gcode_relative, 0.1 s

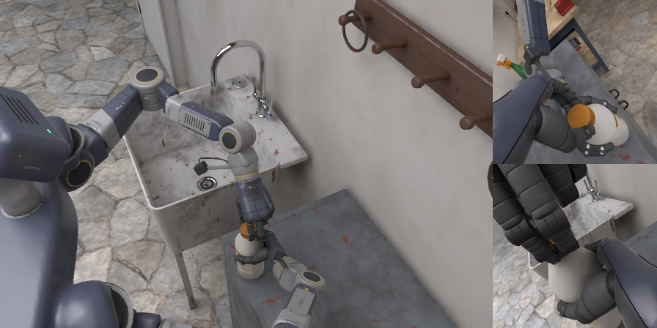R 423 1 1023, -66 58 -48, 67 75 -1, 55, tips 16 11 124, 21 79 125, 5 82 125, -12 86 121, -27 85 109. L 440 -8 1113, -1 -2 -100, 7 100 -2, 30, tips 26 -24 124, 23 -71 126, 5 -67 125, -10 -43 56, -22 -42 51. Camera 212 -541 2002, 26 61 -75, 91 -41 -3

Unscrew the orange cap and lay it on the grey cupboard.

T1 G91 G1 X0.5 Y-0.2 Z0.6 A0.0 B0.0 C-1.7 S39.3
T2 G91 G1 X-0.1 Y-0.1 Z0.6 A0.1 B-0.1 C8.1 S14.4
T2 M100 (thumb) -2.4 0.3 1.6
